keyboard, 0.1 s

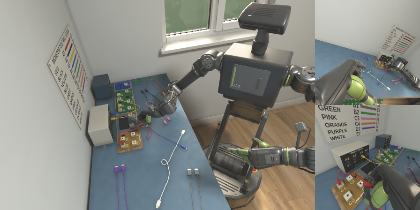R -167 802 770, -51 80 -33, -60 -5 80, 1, tips 18 35 106, 18 57 109, 6 45 63, -10 43 56, -22 42 51. L 271 610 454, -32 50 80, 93 0 37, 72, tips 15 12 123, 15 -106 124, 6 -43 75, -10 -40 66, -22 -39 60. Base. Camera 898, -6 65 76, 100 9 0

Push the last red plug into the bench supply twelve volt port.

R> a25 r1 w2 e5 x1
